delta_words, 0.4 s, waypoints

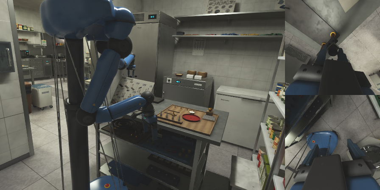R 70 465 859, 14 99 6, 45 -1 -89, 94. L -116 282 1811, 0 100 1, -100 0 2, 38. Base. Camera 1383, 1 26 96, 100 -5 0

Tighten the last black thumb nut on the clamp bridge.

R right 0 L left 1 ccw 30 B500500500
